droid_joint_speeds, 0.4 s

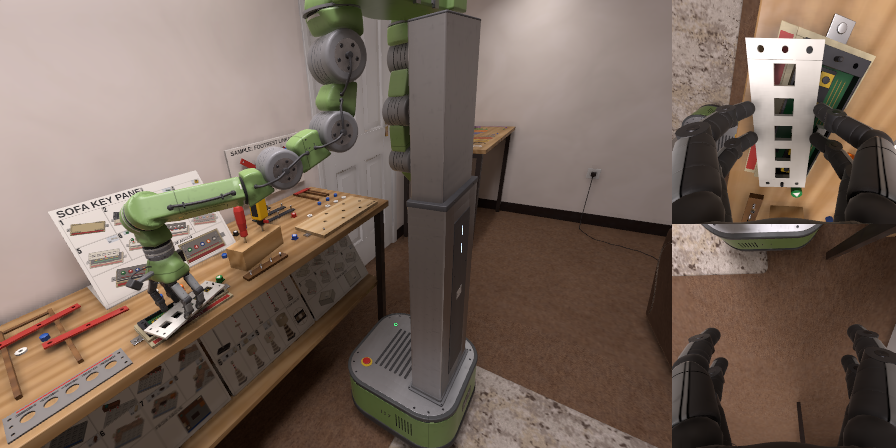R joints 101 -17 9 73 160 78 57, 67 -423 639, -1 0 -100, 100 -1 -1, 126, tips 18 -74 147, 18 74 147, -18 74 147, -18 -74 147. L joints 67 11 46 34 148 109 -86, 321 658 863, 2 0 -100, 96 27 2, 59, tips 18 38 146, 18 -38 146, -18 -37 146, -18 38 147. Torso joints 790. Base. Camera -381 857 1330, 59 -69 -43, -78 -62 -9

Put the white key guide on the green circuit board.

[0.00, 0.00, 0.00, 0.00, 0.00, 0.00, 0.00, 0.00, 0.000, 0.000, 0.000, 0.000, 0.000, 0.000, 0.000, 0.000, 0.000, 0.000, 0.000, 0.000, 0.00, 0.00, -0.01, 0.00, 0.01, -0.01, 0.01, 0.57, 0.000, -0.009, 0.000, 0.000, 0.011, 0.000, 0.000, 0.010, 0.000, 0.000, -0.010, 0.000, 0.000, 0.000, 0.000, 0.000]
